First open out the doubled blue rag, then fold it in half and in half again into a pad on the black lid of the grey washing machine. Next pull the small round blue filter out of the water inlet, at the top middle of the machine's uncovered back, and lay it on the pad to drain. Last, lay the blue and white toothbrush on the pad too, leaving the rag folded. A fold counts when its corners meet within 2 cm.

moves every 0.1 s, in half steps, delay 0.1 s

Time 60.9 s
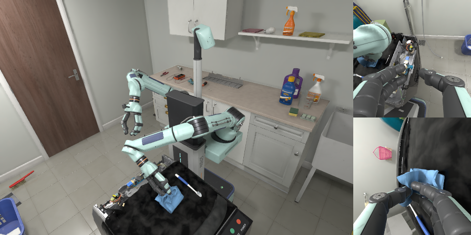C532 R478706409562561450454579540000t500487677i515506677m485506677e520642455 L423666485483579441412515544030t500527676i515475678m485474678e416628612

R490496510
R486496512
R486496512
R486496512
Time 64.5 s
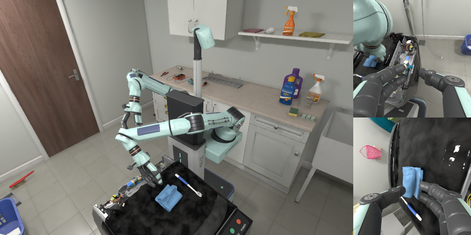C532 R465699420552574458443567548030t500473676i515526678m485526678e516640460 L423666485483579441412515544030t500527676i515475678m485474678e416628612

R515456505520498526500
R522452504523500528500e575464454
R522456502522500524500e570474459
R518466501517500519500
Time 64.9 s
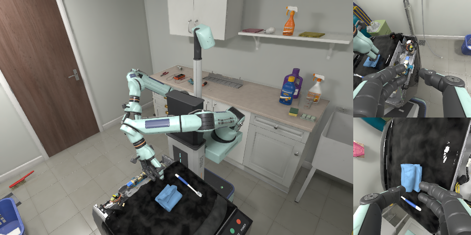C532 R468690422537588470432547557030t500473676i515526678m485526678e528633453 L423666485483579441412515544030t500527676i515475678m485474678e416628612

R510478502510498512500
hold
R502498500502500500500
hold
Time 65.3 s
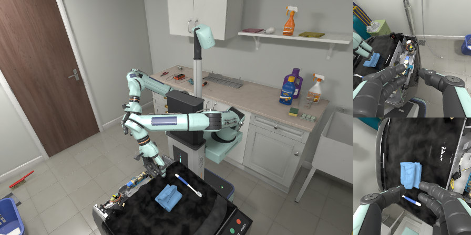C532 R469686422530592476429539559030t500473676i515526678m485526678e536630449 L423666485483579441412515544030t500527676i515475678m485474678e416628612

R500500500
hold
hold
R505504497498490502500t500498500i500502500m500502500
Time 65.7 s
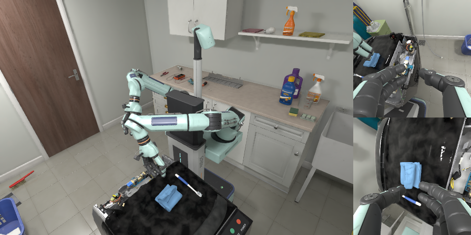C532 R469686422531592476429539559030t500473676i515526678m485526678e536630449 L423666485483579441412515544030t500527676i515475678m485474678e416628612

R510508492497478506500t500494500i500506500m500505500
R515512484496464510500t500491500i500509500m500509500
R518514479494454509500t500489500i500511500m500511500
R520516479492450509500t500491500i500510500m500510500
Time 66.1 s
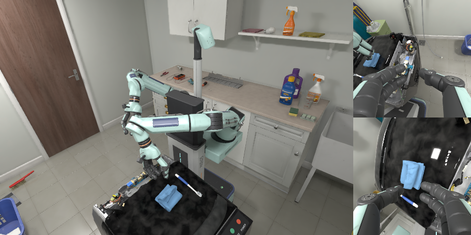C532 R471688420531593480417536543043t500466677i515532678m485532678e537630448 L423666485483579441412515544030t500527676i515475678m485474678e416628612

R520516479492448511500e518502489
R522516479494448511500i500503500e521510481
R522516479494450511500e521508481
R520516479494450511500e523510482
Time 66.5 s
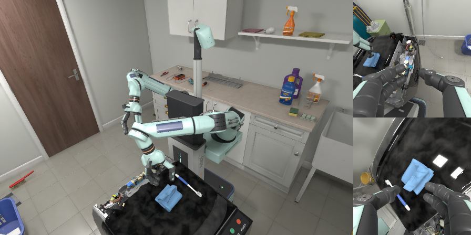C532 R476691416530594487405531507058t500459677i515540678m485540678e541630446 L423666485483579441412515544030t500527676i515475678m485474678e416628612

R520514479492450511500e525508482
R522516479492450511500e528508480
R522516479494450511500e530510479
R520518479494450511500e529508483
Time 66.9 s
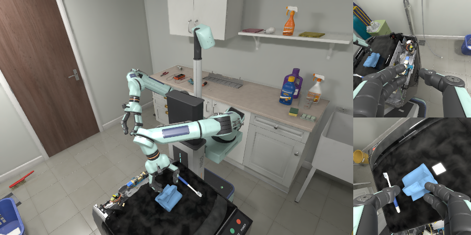C532 R480695411526596492407523470058t500459677i515540678m485540678e546632442 L423666485483579441412515544030t500527676i515475678m485474678e416628612

R520516479494450511500e529506483
R522516479494450509500e534510481
R521516481494450511500e535504484
R521516481494450511500e536494490
